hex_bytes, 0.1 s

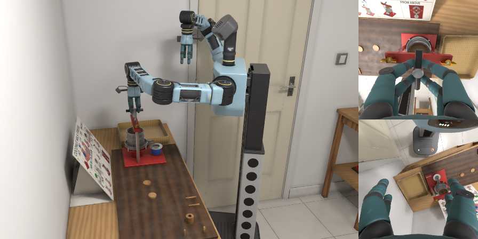R 45 441 1839, 0 100 0, -13 0 -99, 112, tips 19 -66 131, 19 66 131, -19 66 131, -19 -66 131. L -228 668 1649, 0 100 0, -26 0 97, 8, tips 19 12 130, 19 -12 131, -19 -13 130, -19 11 131. Base. Camera 967, 0 40 92, 100 -1 0

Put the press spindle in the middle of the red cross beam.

8008008008008008000008008008008008008008008008008008008008037FB81B800800800FFF800800800800800800800800800800800800800800800
